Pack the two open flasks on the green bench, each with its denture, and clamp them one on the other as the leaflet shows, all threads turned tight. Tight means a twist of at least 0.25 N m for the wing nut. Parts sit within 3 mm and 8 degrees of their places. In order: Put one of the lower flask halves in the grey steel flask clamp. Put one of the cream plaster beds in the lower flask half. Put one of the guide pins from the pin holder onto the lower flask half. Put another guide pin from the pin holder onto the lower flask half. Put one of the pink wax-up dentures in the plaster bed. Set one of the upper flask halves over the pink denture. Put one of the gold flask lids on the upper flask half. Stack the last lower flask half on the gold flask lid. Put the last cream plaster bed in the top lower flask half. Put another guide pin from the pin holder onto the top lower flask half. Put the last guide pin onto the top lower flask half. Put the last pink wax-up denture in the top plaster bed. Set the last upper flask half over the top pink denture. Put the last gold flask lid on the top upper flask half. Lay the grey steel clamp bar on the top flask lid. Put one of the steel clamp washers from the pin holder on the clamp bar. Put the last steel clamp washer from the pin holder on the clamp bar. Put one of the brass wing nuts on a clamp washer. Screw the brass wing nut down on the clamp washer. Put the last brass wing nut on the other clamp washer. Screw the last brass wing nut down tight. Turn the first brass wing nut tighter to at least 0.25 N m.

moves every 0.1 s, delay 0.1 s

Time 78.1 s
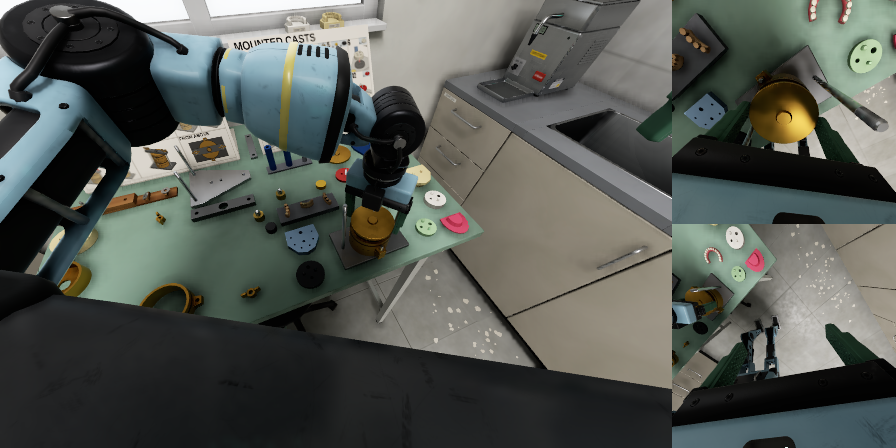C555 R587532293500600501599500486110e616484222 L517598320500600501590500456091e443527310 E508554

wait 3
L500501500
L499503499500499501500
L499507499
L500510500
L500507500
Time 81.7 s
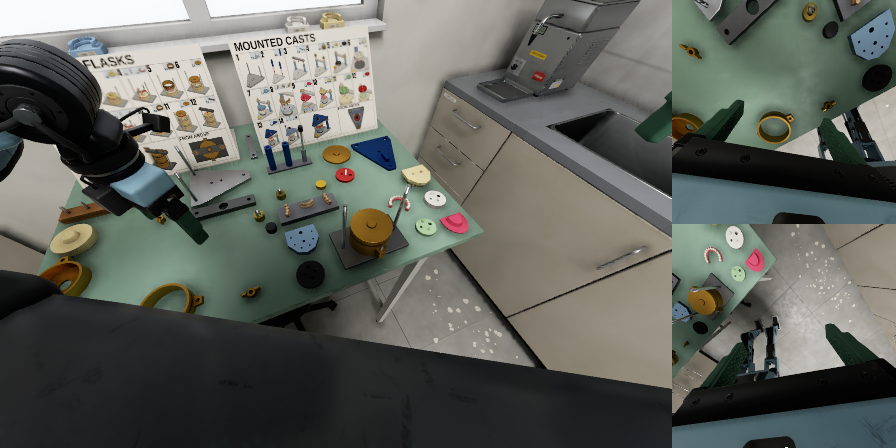C555 R587532293500600501599500486110e617485222 L427583304500600501590500456106e361533265 E508554

L447509491
L447509491
L446509491e493527455
L446509491e496525458
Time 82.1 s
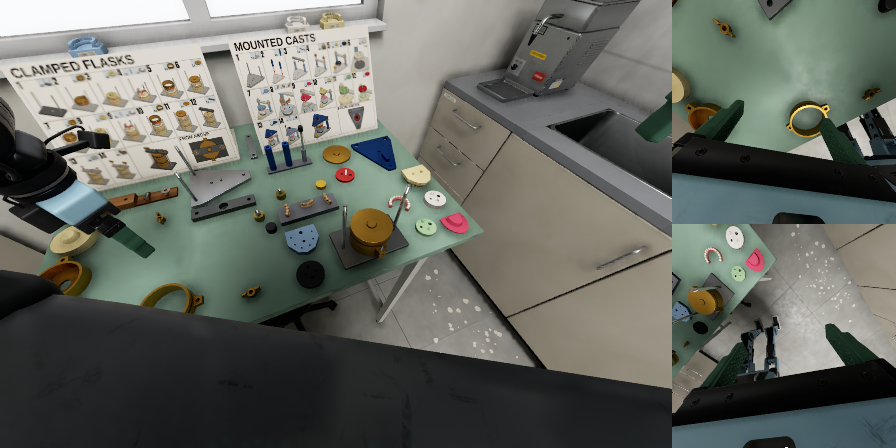C555 R587532293500600501599500486110e616485222 L401587299500600501590500456106e352548239 E508554

L447509491500499501500e499524462
L448509492e501514468
L447510492500500501500e502507471
L447509491e502500473
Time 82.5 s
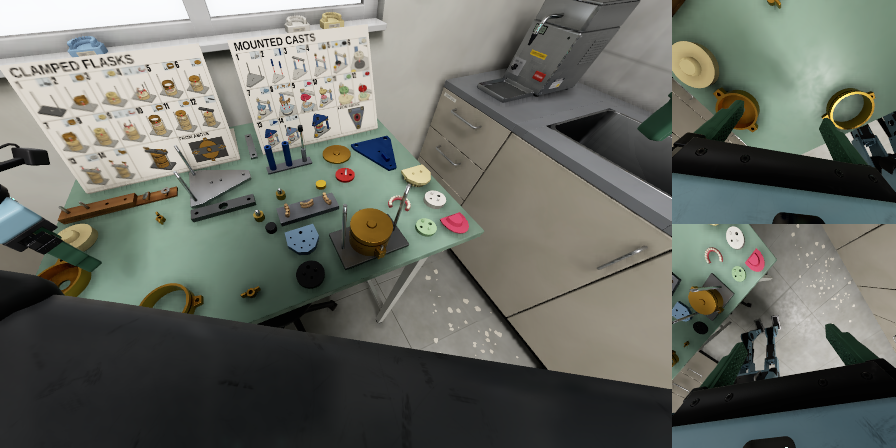C555 R587532293500600501599500486110e616484222 L378592295500600500590500456106e352555223 E508554

L451513492e502498478
L457521493e502499482
L469525496e502501488
L484526498e502504494
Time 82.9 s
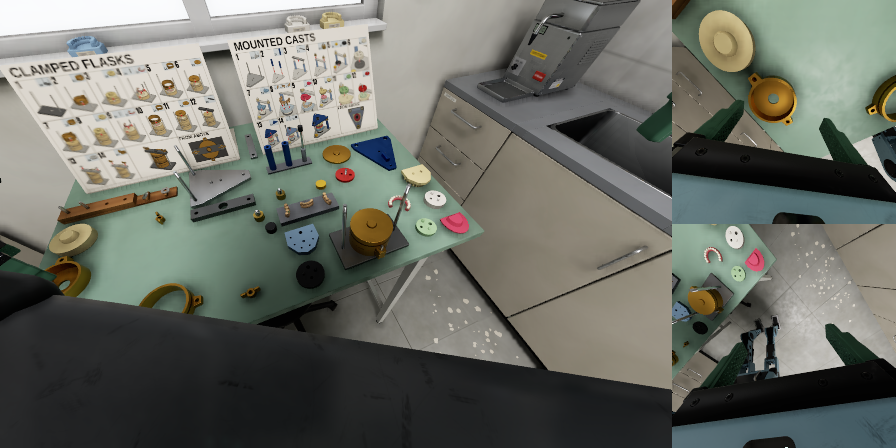C555 R587532293500600501599500486110e616484222 L358599291500600500590500456106e353554215 E508554

L495521500
L499512501
L501505501
hold
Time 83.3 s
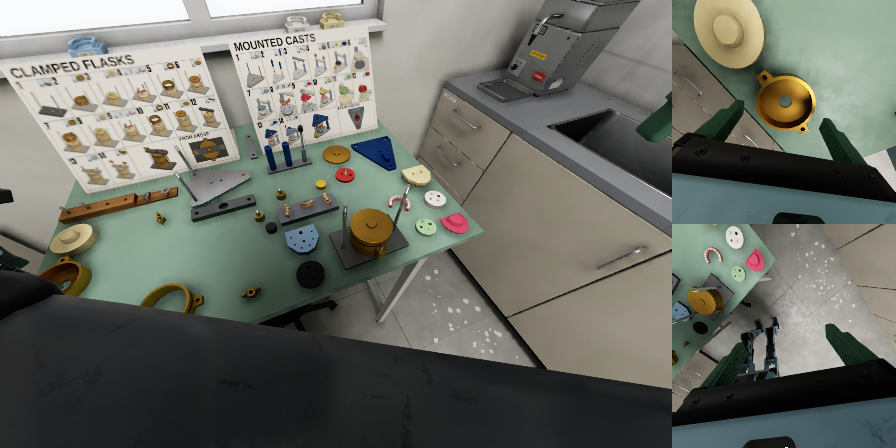C555 R587532293500600501599500486110e616484222 L355607291500600501590500456106e353556214 E508554

hold
L500500500
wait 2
L501511500
L501521500499501499500
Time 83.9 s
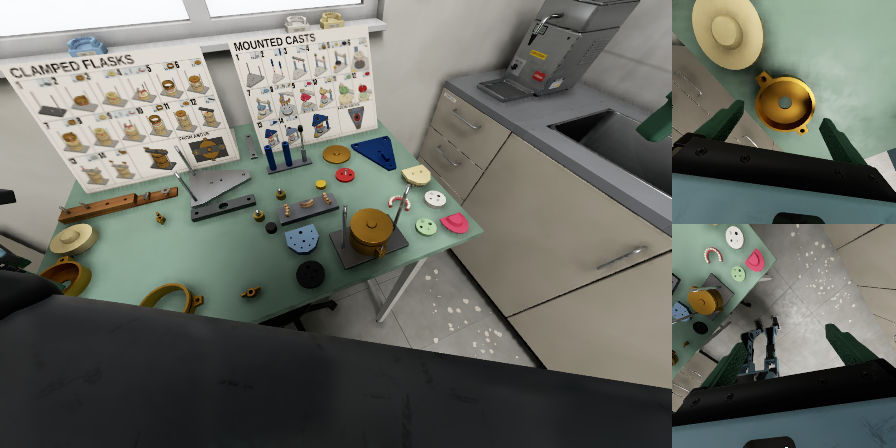C555 R587532293500600501599500486110e616484222 L356607292500600501590501456106e353556214 E508554

L500523501
L500519501
L500511500
hold
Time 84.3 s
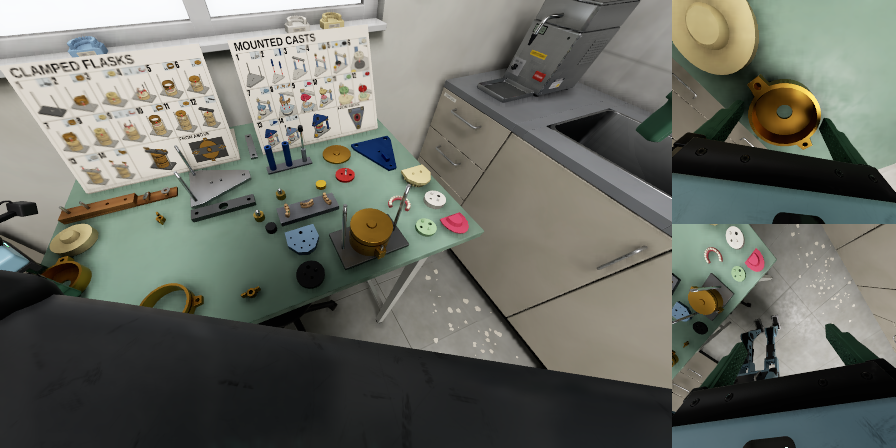C555 R587532293500600501599500486110e616484222 L356617292501600500590499455106e353555215 E508554

hold
L501499500500500500476
Le501505498
L500500500
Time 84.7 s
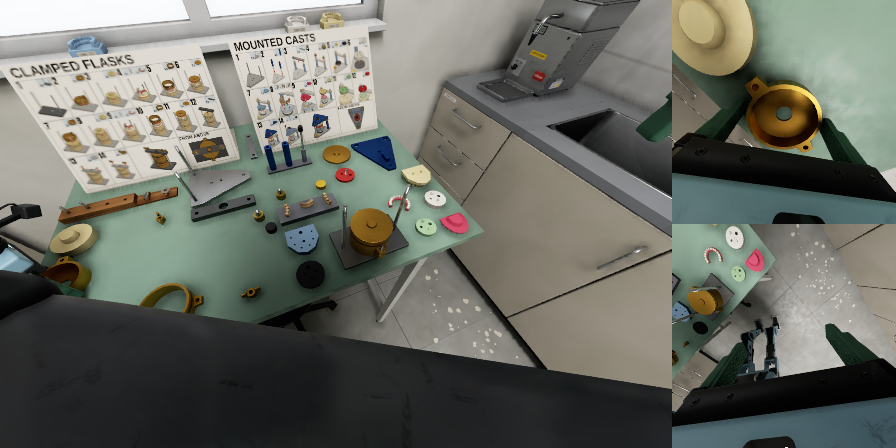C555 R587532293500600501599500486110e616485222 L356617292501600500590499455091e353556215 E508554

hold
hold
hold
hold
L500485500
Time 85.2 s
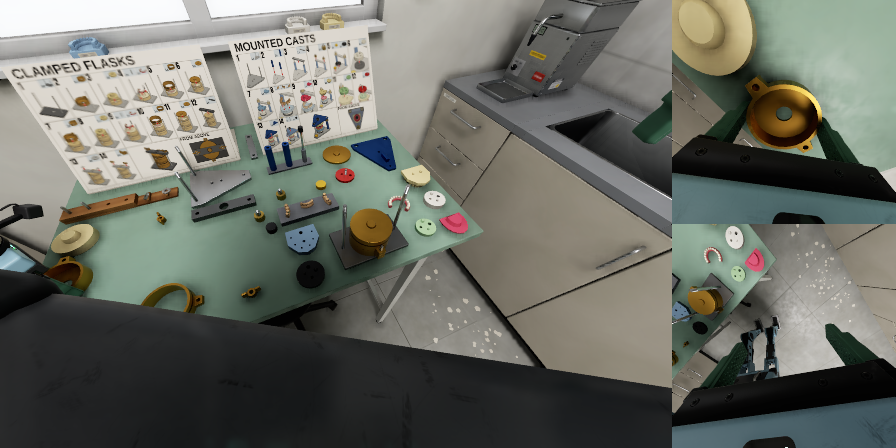C555 R587533293500600501599500486110e616485223 L356617292501600500590499455091e353557215 E508554

L502469501
L514462503
L528463505e498498509
L540472507e498499516
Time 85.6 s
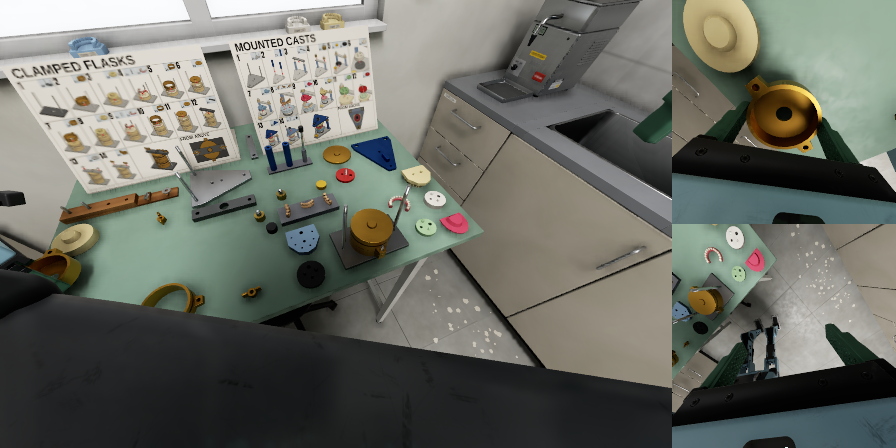C555 R587533293500600501599500486110e617485223 L360605293501600500590499456091e353555217 E508554

L548482509500499500500e497496521
L552486510e497492526
L553487510
L553485510
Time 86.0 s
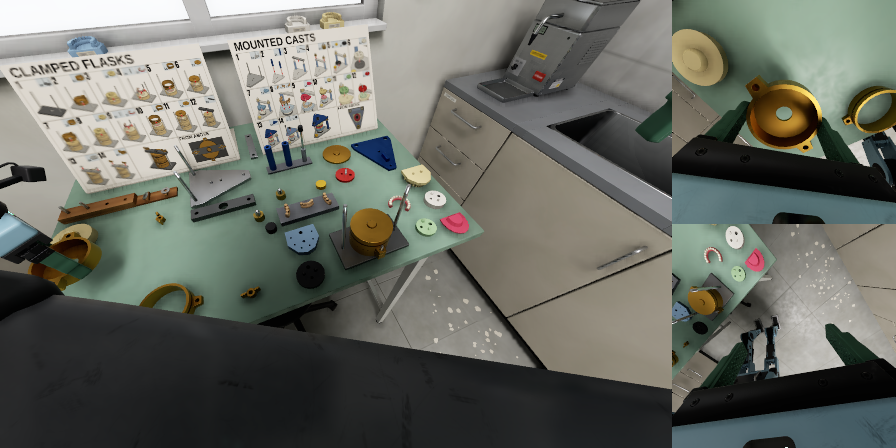C555 R587532293500600501599500486110e616484222 L381596296500600500590500456091e352551228 E508554

L554486509
L554486510
L553486510501500499500
L553486510
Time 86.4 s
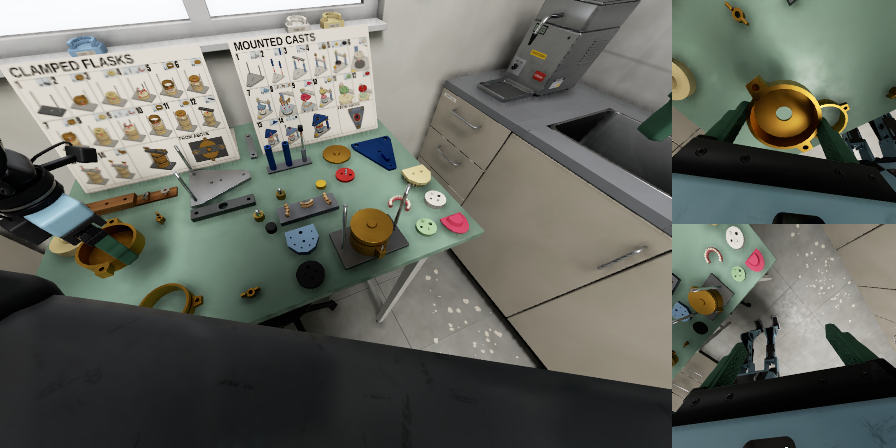C555 R587532293500600501599500486110e616484222 L404590300500600500590500456091e353544246 E508554

L553486510
Re500500501 L554486510e521475551
L554486509e526473550
L553485510e530476548
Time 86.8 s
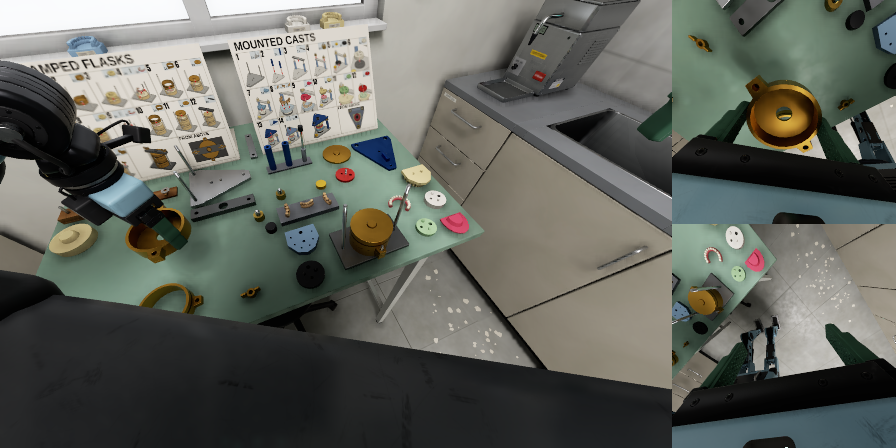C555 R587532293500600501599500486110e616484222 L427585304500600501590500456091e362534268 E508554

L553486510e534479546
L553486510e538477542
L553486509e543478539
L553486509e544482535
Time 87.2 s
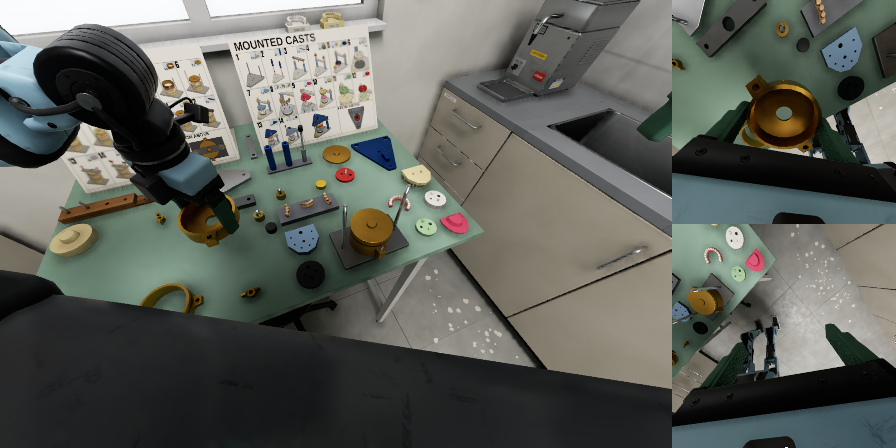C555 R587532293500600501599500486110e616485222 L450579309500600501590501457091e379525287 E508554

L553485509e546483531
L553485509e546483526
L552486510e547485522
L552488509e549488519
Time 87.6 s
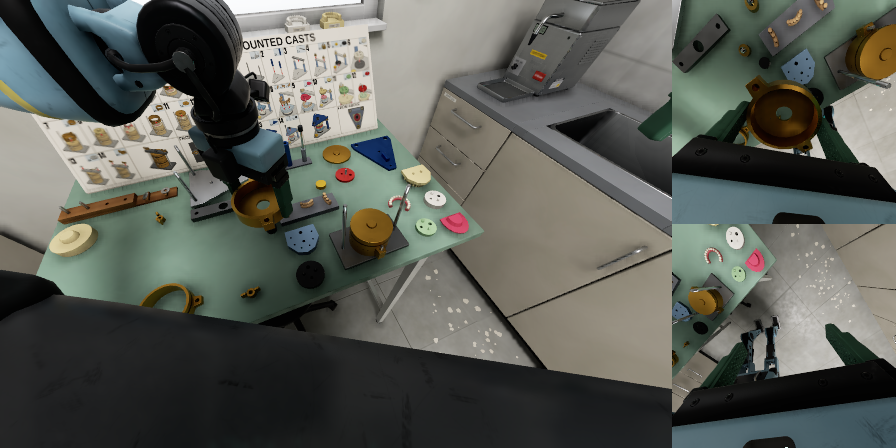C555 R587532293500600501599500486110e616485222 L473573313500600501590501457091e400518299 E508554

L553487509e551490516
L553489509e550491512
L552491509
L551493509
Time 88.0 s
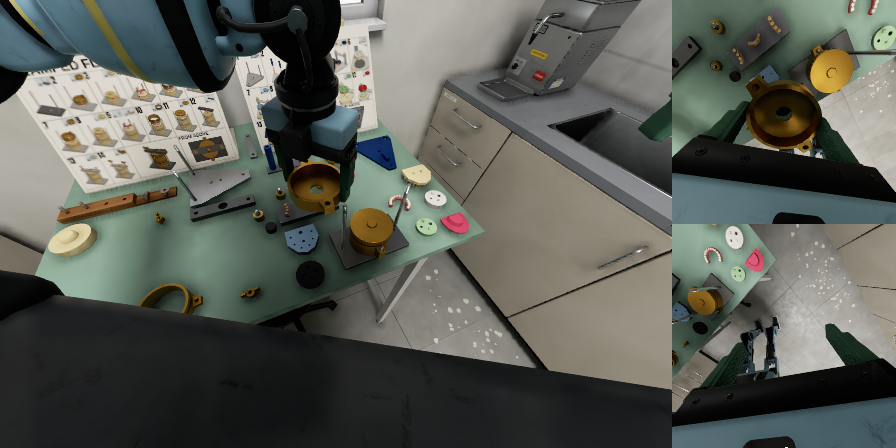C555 R587532293500600501599500486110e616484222 L496568317499600501590501457091e423514305 E508554

L548501509
L539516508500499499500
L527532505
L513544503
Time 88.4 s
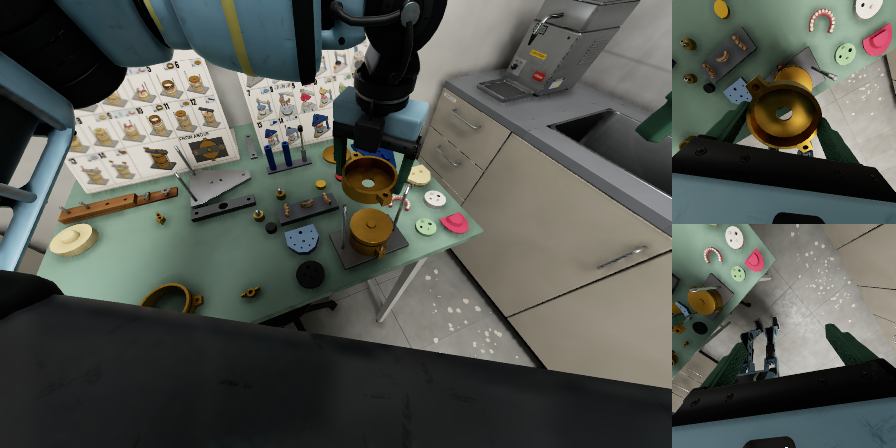C555 R587532293500600501599500486110e616485222 L515572320500600501591501457091e441518308 E508554

L503548502
L499542500
L498529500
L499516500e501504501
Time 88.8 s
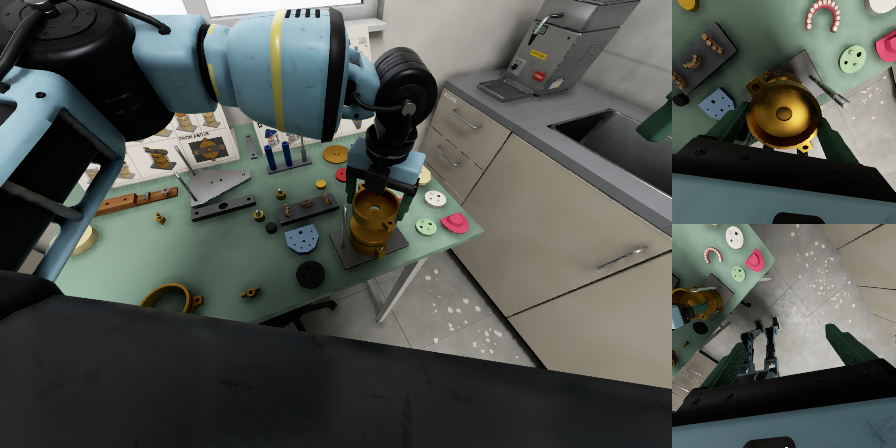C555 R587532293500600501599500486110e617484222 L517591321500600501590500457091e442527310 E508554

L499507500
L500501500
L499501500
hold
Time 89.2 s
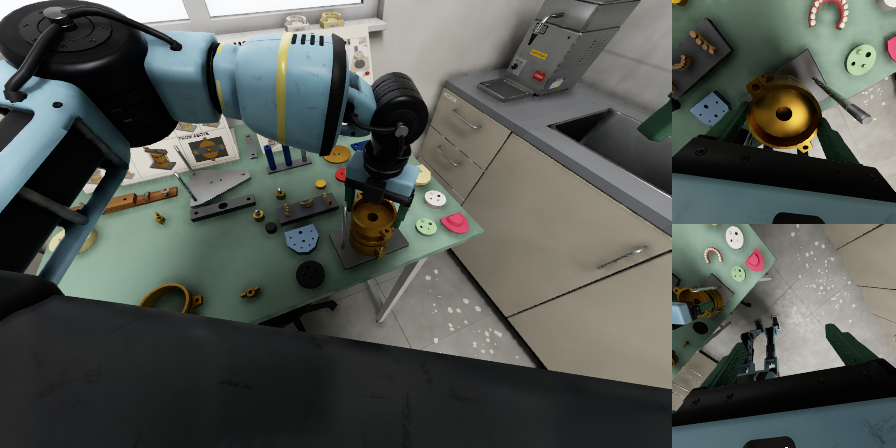C555 R587532293500600501599500486110e616484222 L517595321500600501590500457091e442527310 E508554

hold
hold
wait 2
L501500498500501501500
L501502496
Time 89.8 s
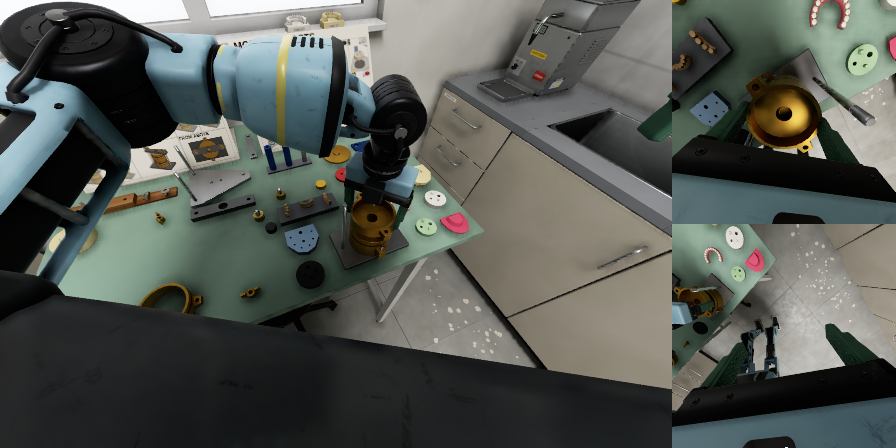C555 R587532293500600501599500486110e617484222 L517595321499600501590501457091e443527310 E508554

L501506496
L501509498499500500500
L500506500
hold
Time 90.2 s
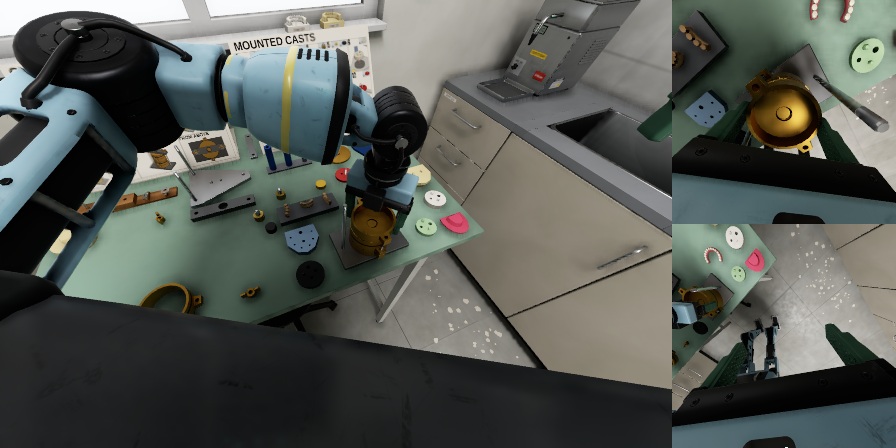C555 R587532293500600501599500486110e616484222 L517598320499600500590501457091e443529310 E508554

hold
hold
L500501499500500500510
L500501499500500500508
hold
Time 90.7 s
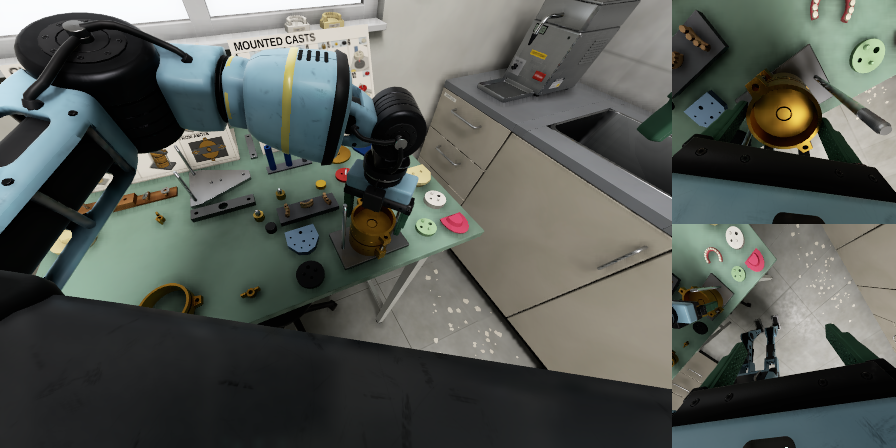C555 R587532293500600501599500486110e616484222 L517598320499600500590501457100e443529310 E508554

hold
L500492501
L500477501
L493465500500500500460
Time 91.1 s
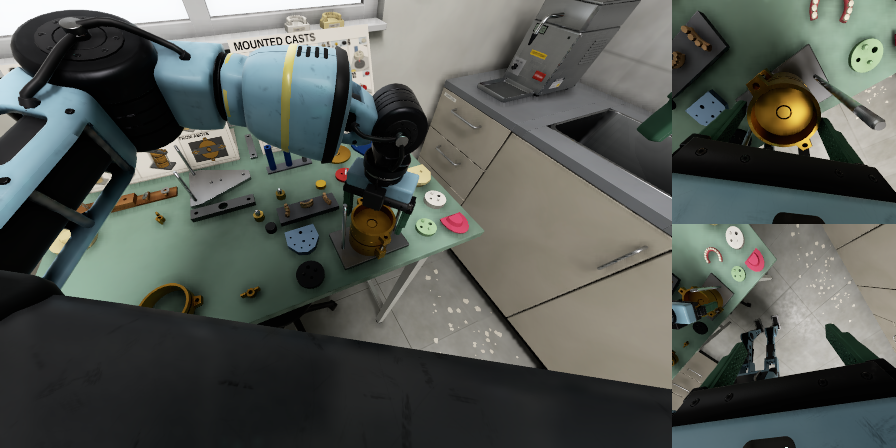C555 R587532293500600501599500486110e616484222 L517596320499600500590501457099e443529310 E508554

L481462500500500500460
L470461500500500500466
L465462501
L461470501
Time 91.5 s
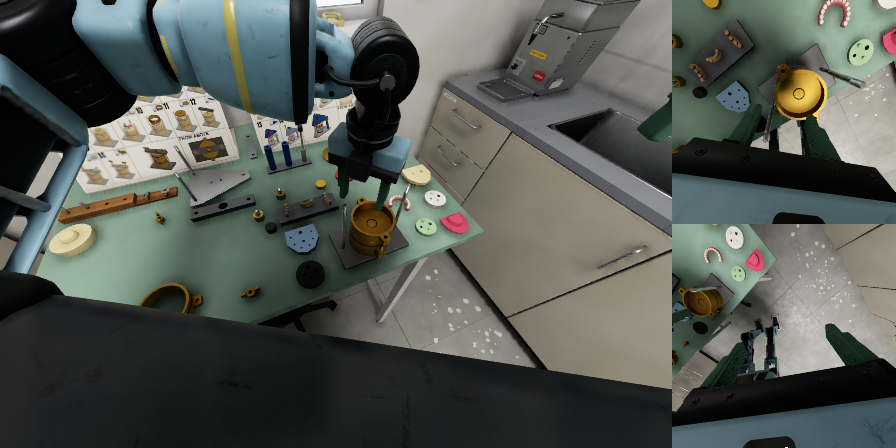C555 R587532293500600501599500486110e617485222 L506577320499600500590501457052e431519308 E508554

L455483500
L451493500500499501500e454496490
L448498500e453498487
L447502500
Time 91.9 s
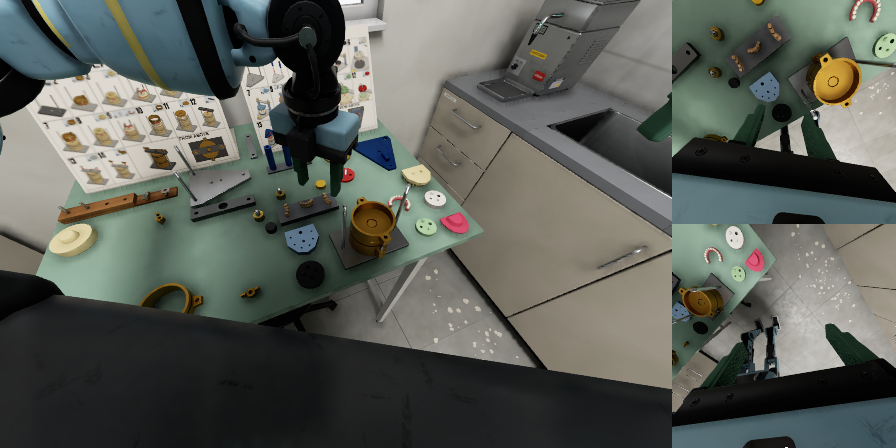C555 R587532293500600501599500486110e617485222 L488572320499600501590501457052e416517305 E508554

L447506500500500500500
L447507500
L447508500500499500500
L447508500e458511474
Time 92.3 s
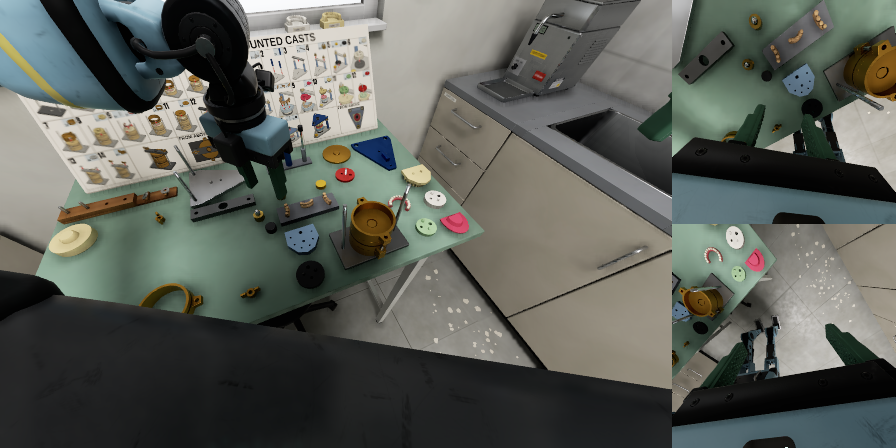C555 R587532293500600501599500486110e617485222 L465575319500600501591500458052e394520297 E508554

L448508500
L448507501500499501500
L447509500
L447508500
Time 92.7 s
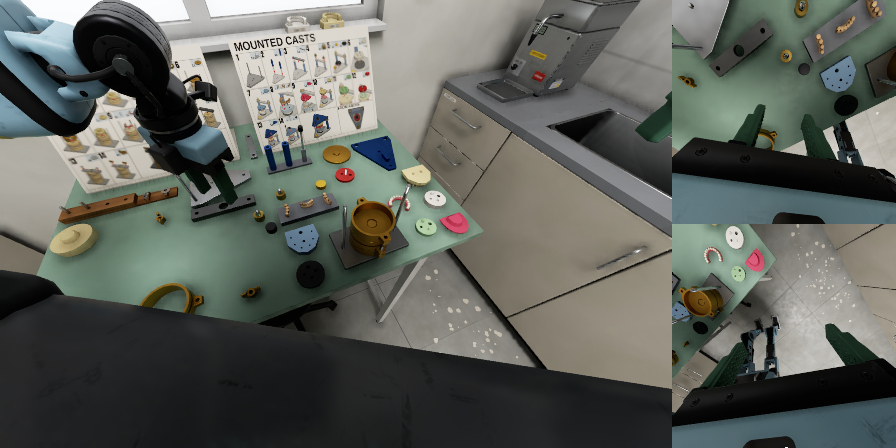C555 R587532293500600501599500486110e617485222 L439579319500600501591500459052e372528281 E508554

L447508500
L447507500
L447507500500499501500
L447508500
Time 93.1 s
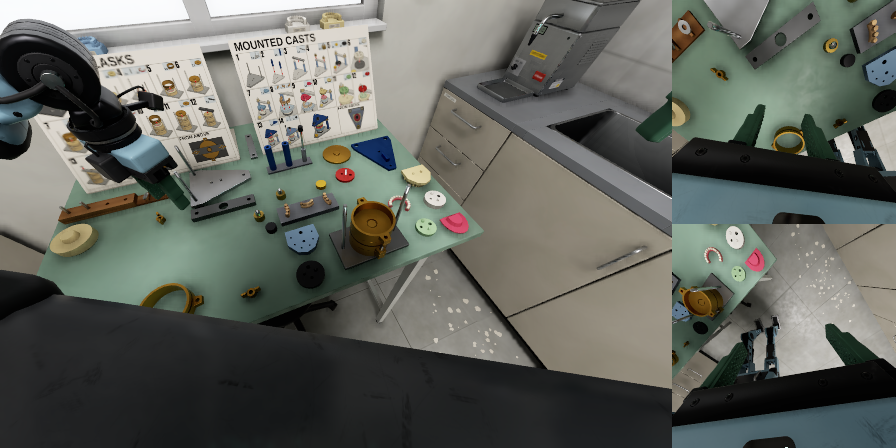C555 R587532293500600501599500486110e617485222 L416582319500600501591500459052e361536266 E508554

L447508500
L448508500500499500500
L448508500
L447508500
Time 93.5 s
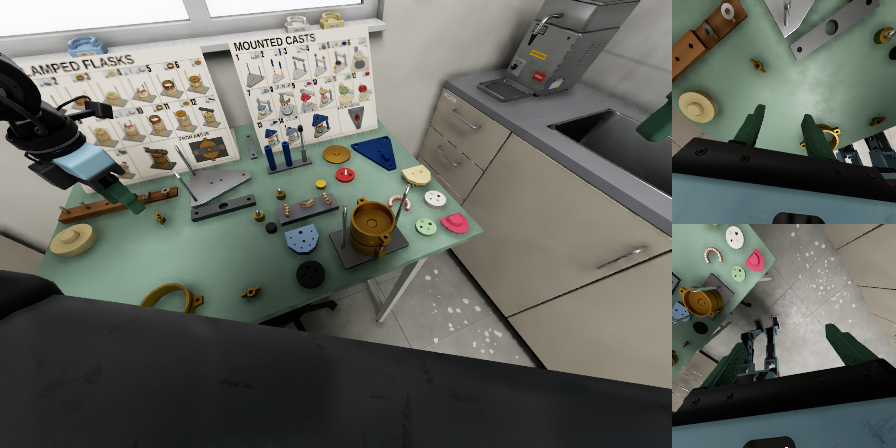C555 R587532293500600501599500486110e617485222 L393586319500600500592500460052e355542253 E508554

L447507500
L447507499500499501500
L447508500
L447508500
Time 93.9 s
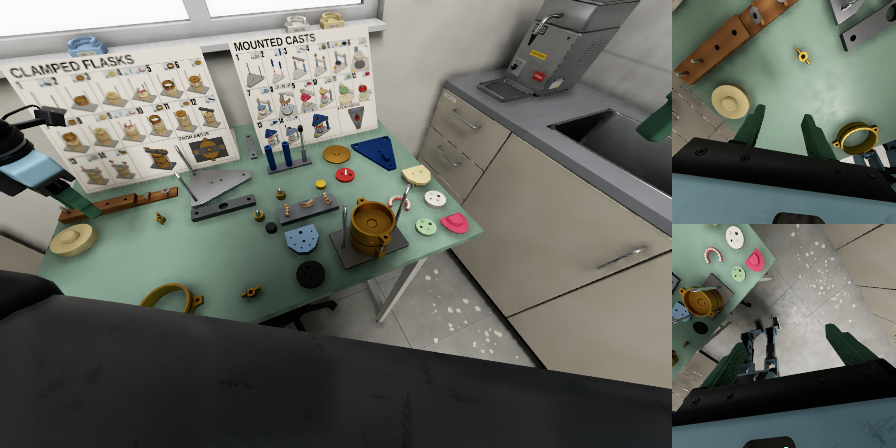C555 R587532293500600501599500486110e617485222 L372589319500600500592500461052e353544246 E508554

L448508500e499505493
L452512500500499500500e499505496
L459521500e501504498
L471526500
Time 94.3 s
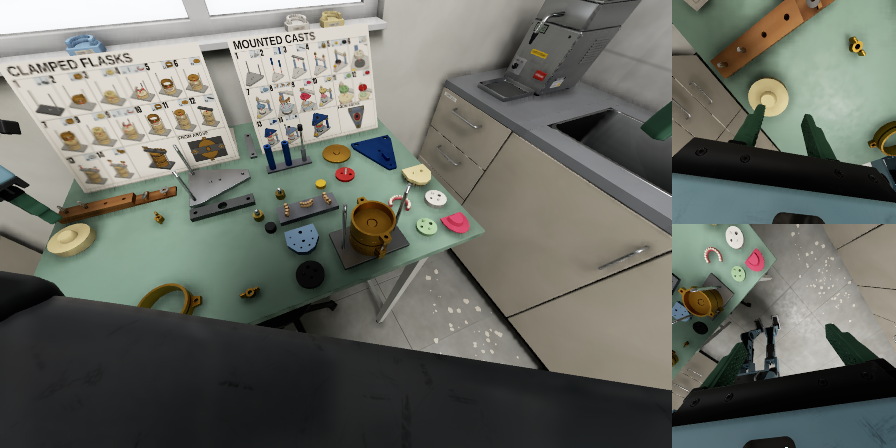C555 R587531292500600501599500486110e616484222 L348595318501600500592500462052e353545242 E508554

L486527500
L496520501
L500511501
L501505501
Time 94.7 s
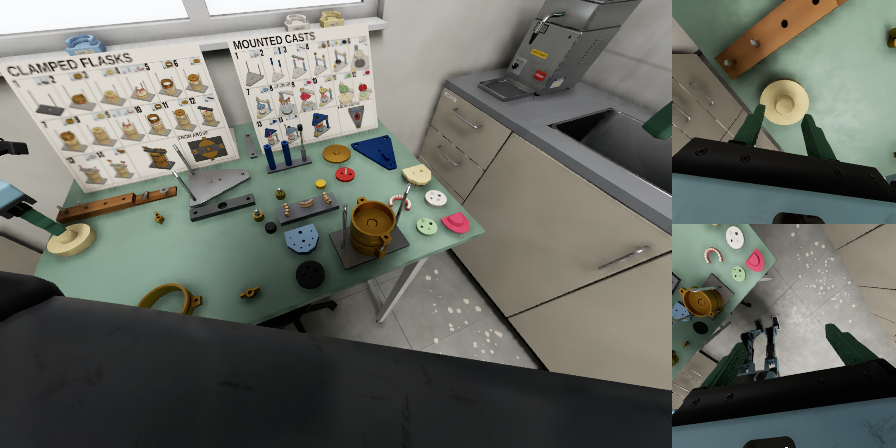C555 R587531293500600501599500486110e616484222 L344603319500600500592500462052e353546242 E508554

hold
hold
L500500500
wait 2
L500509499
L500517499
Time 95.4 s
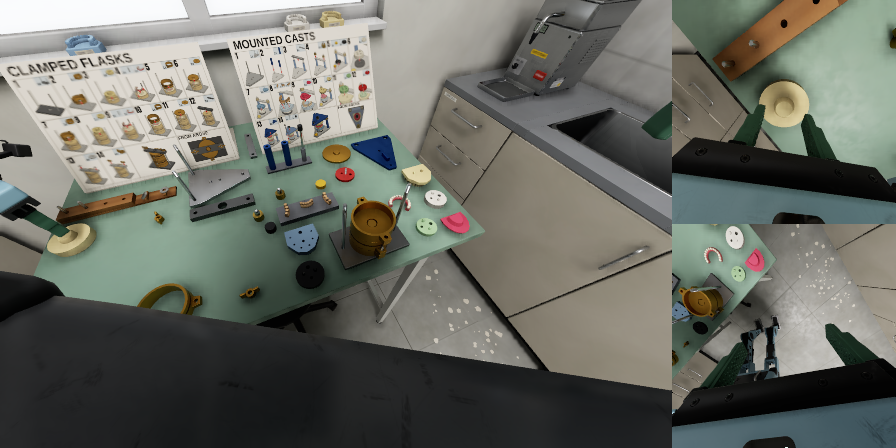C555 R587531293500600501599500486110e616484222 L344604319500600501592500462052e352546242 E508554

L499519499
L500516500
L500509500
hold
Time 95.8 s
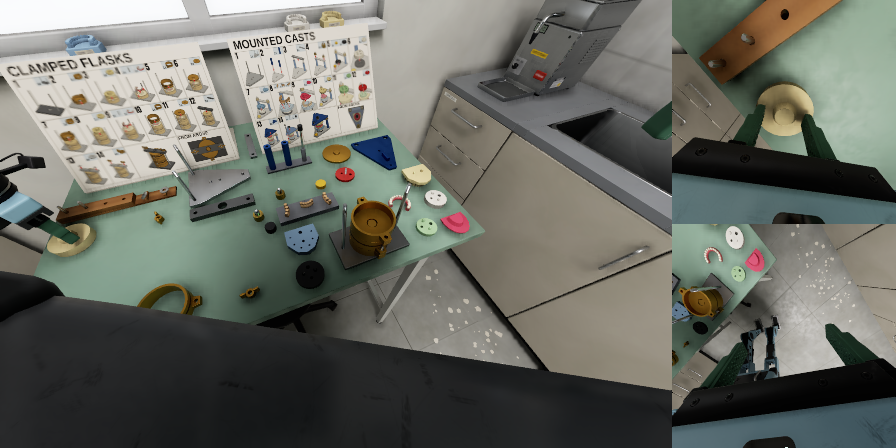C555 R587531293500600501599500486110e616484222 L344612318500600500592500462052e353546242 E508554

hold
L500500500500500500472
hold
hold
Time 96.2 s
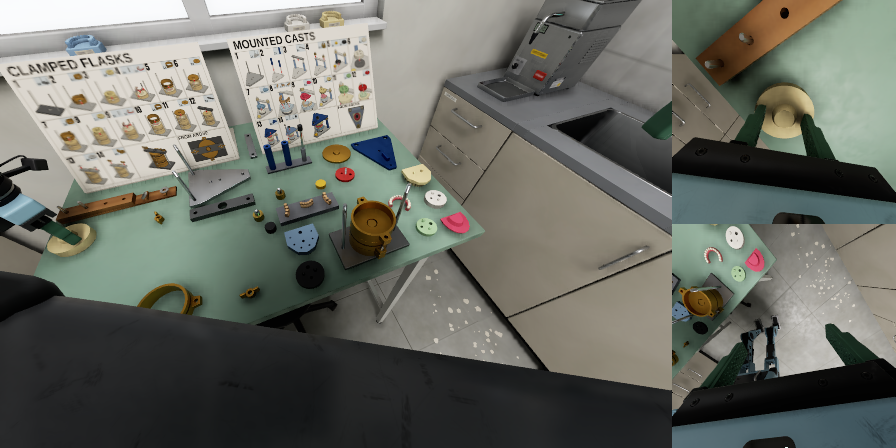C555 R587531293500600501599500486110e616484222 L344612318500600500592500462035e353546242 E508554

hold
hold
hold
L503485500
L507471500
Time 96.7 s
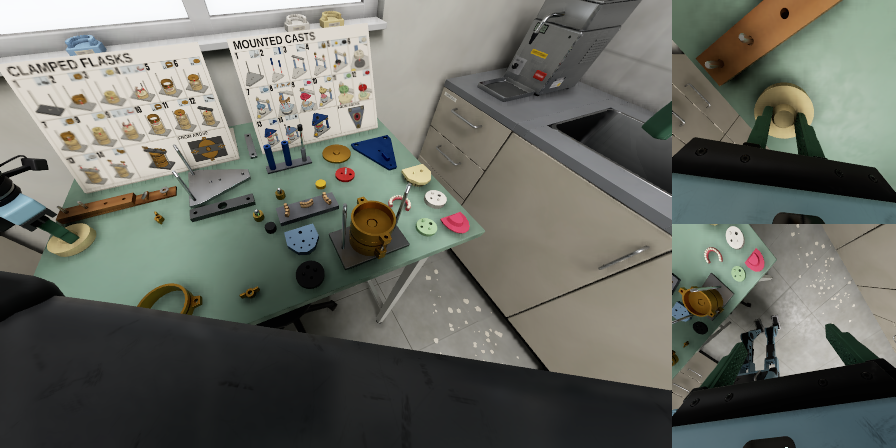C555 R587531292500600501599500486110e616484222 L345610318500600500592500462032e353546242 E508554

L520467500
L535472500
L545479500
L550484501500499499500
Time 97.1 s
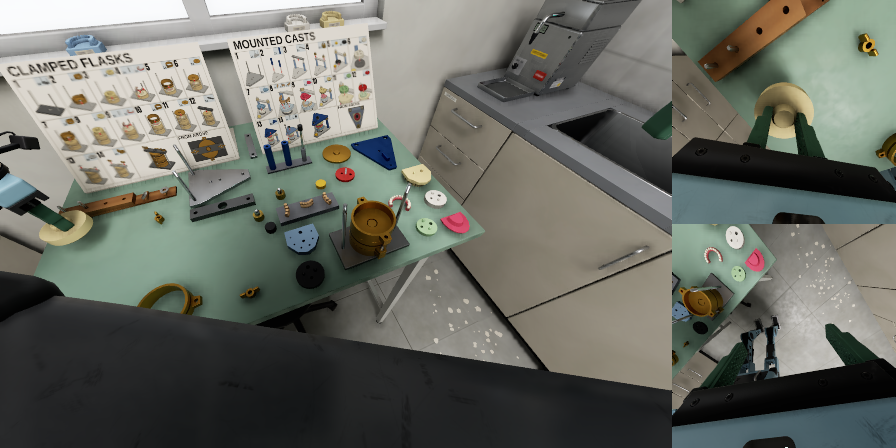C555 R587531293500600501599500486110e616484222 L358598318499600501592501462032e352545241 E508554

L553487501
L553487501
L553487500
L553487500
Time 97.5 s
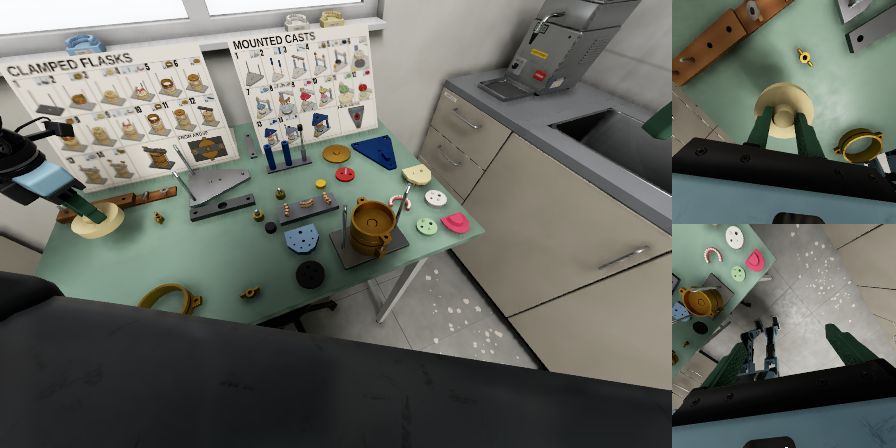C555 R587531293500600501599500486110e616484222 L381592319500600501593500462032e353544247 E508554

L553487501500499500500
L553486501e507492527
L553486500e510489530
L553486500500500499500e513488532
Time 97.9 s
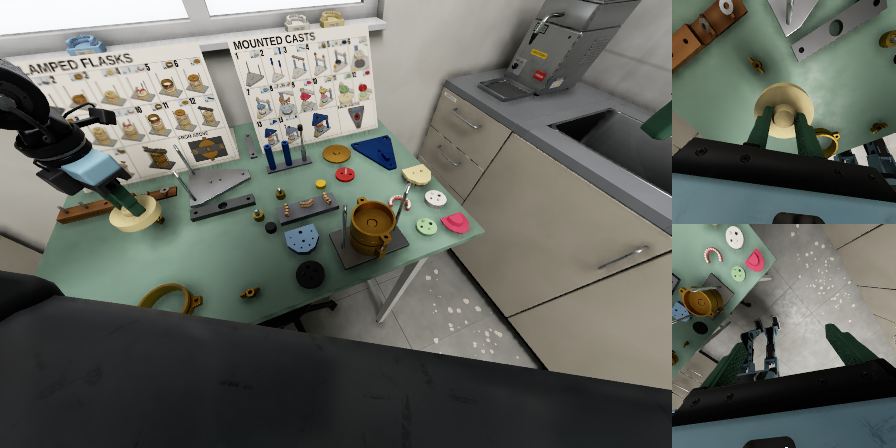C555 R587532293500600501599500486110e616484222 L405586319500600501593501463032e357541259 E508554

L553487501e516488534
L553487501
L553487500
L553487500500499499500
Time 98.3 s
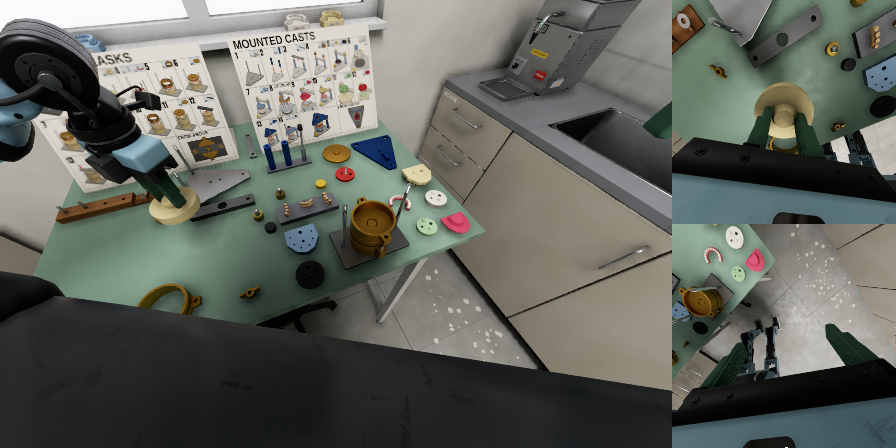C555 R587531292500600501599500486110e616484222 L428580319500600501593501463032e366535274 E508554

L553486500
L553486501e532484534
L552487501e536482532
L552487500e539483530
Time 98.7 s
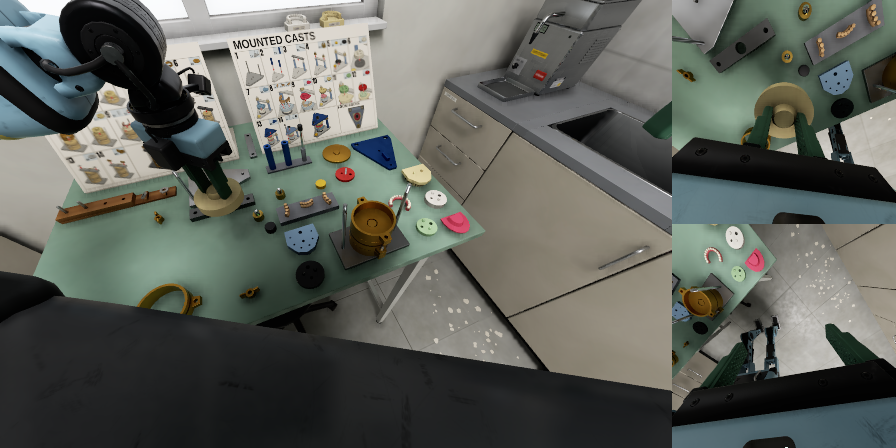C555 R587531292500600501599500486110e616484222 L451574319500600501593500464032e380529289 E508554

L552487500500499500500e542486529
L553486500e545486525
L553486500e546486522
L553487500e547486518
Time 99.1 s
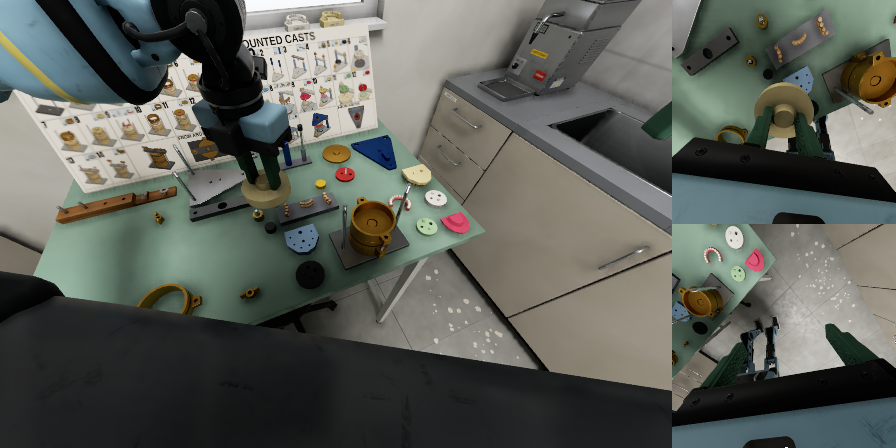C555 R587531292500600501599500486110e616484222 L471569319499600501594501465032e395524298 E508554

L552490500
L552493500
L553494500500499499500
L553498500
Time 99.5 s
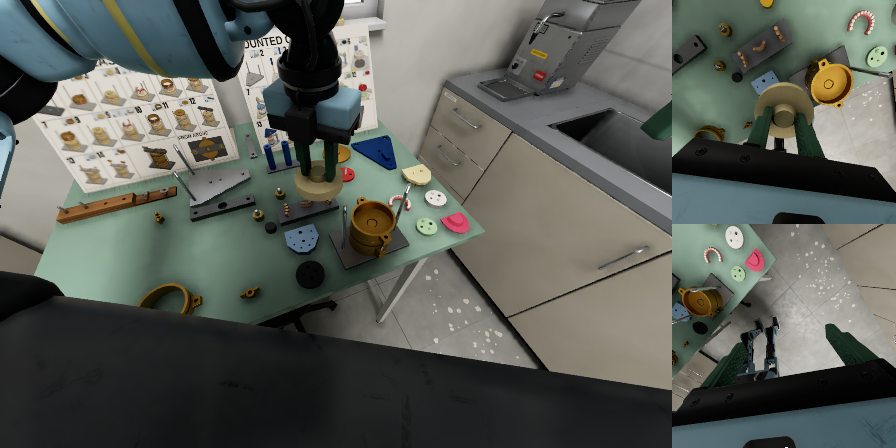C555 R587531293500600501599500486110e616484222 L497565320500600501594500466032e422519307 E508554

L550505500
L544513500
L530528500
L517539501
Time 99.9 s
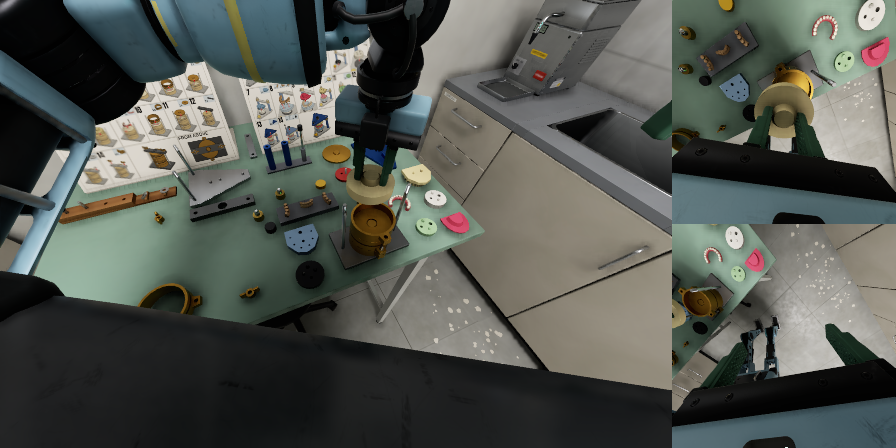C555 R587531293500600501599500486110e616484222 L516571320500600501594501466032e440521308 E508554

L506537501
L501528500e501512503
L499516499e498504501
L499508499
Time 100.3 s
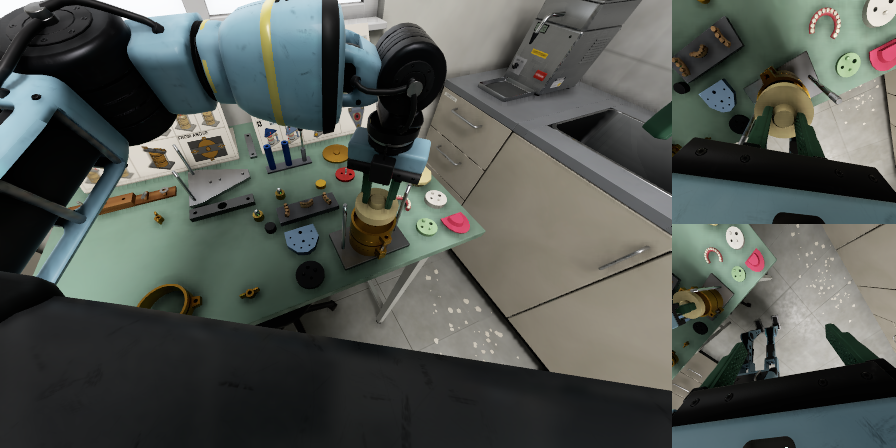C555 R587531292500600501599500486110e616484222 L517584319500600501594500466032e441527310 E508554

L500502500
hold
L500500501
hold
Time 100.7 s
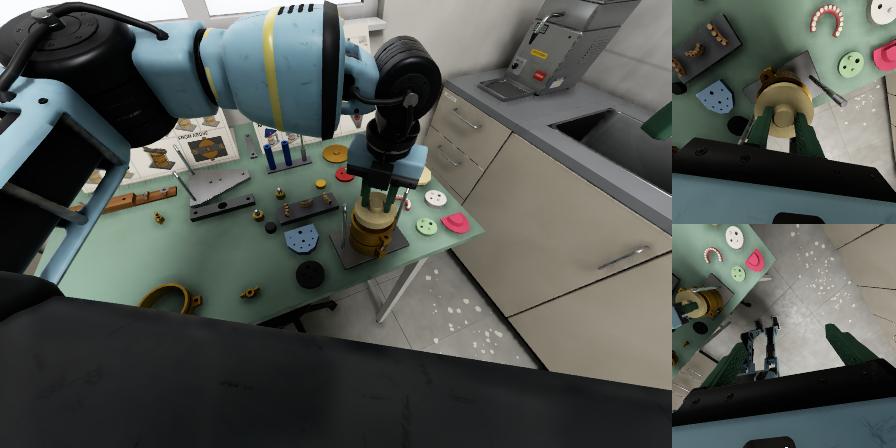C555 R587531293500600501599500486110e616484222 L517585320500600501594500466032e441527310 E508554

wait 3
L500501499
L500504498499499501500
L500509499
L500514500500500501500
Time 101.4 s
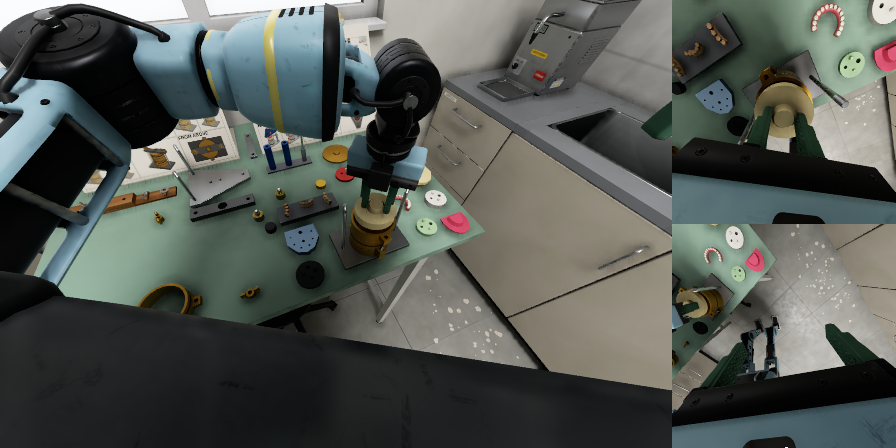C555 R587531293500600501599500486110e616484222 L517587319499600500594501467032e442528310 E508554

L500517500
L500516499
L500509500
hold
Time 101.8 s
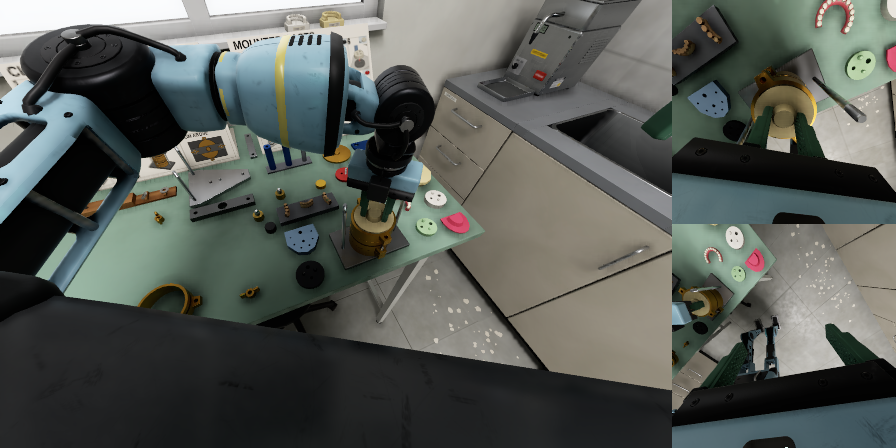C555 R587531293500600501599500486110e616484222 L517593319499600500594501467032e442531310 E508554

hold
hold
L500502500500500500512
hold
hold
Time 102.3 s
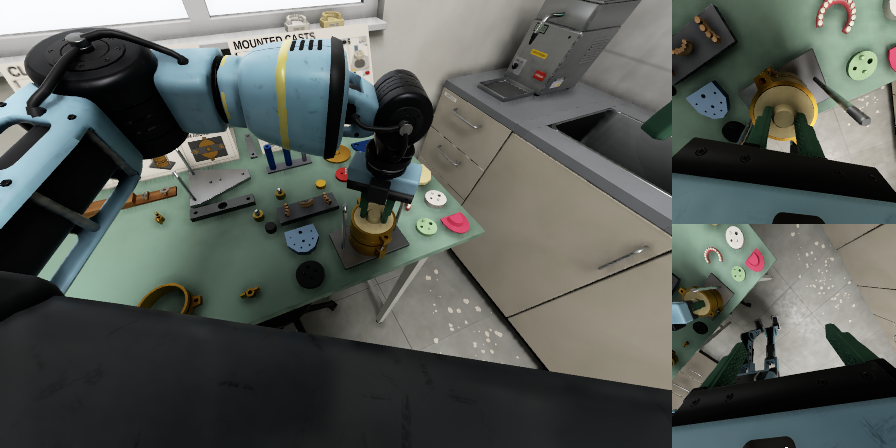C555 R587531293500600501599500486110e616484222 L517593320499600500594502467043e442532311 E508554

hold
L499493500
L498478500
L491464501500500500478
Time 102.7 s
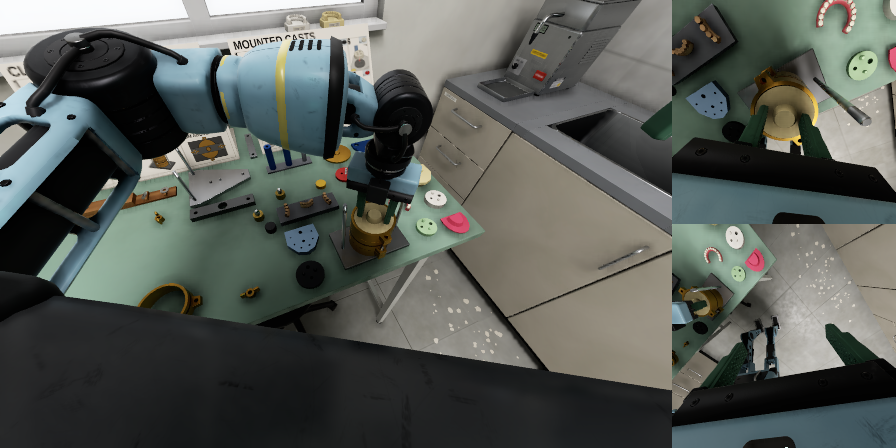C555 R587531293500600501599500486110e616484222 L517591319499600500594501467044e442529310 E508554

L480458503
L469462504
L462472505
L455485506
